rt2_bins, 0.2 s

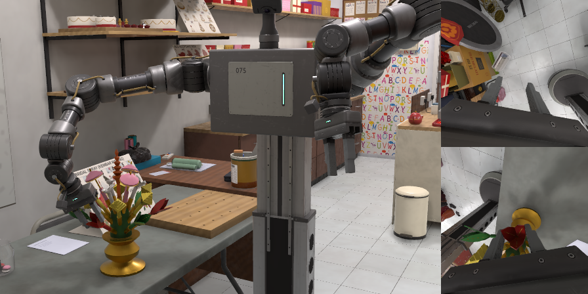R 392 -471 226, -39 25 -88, 36 -84 -40, 42. L 534 343 498, 29 17 -94, -57 -76 -31, 51. Base. Camera 1663 581 769, -89 -42 -19, -42 91 -2

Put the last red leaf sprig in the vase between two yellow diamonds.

0 128 128 128 128 128 128 122 128 128 128 128 128 128 138 128 128 128
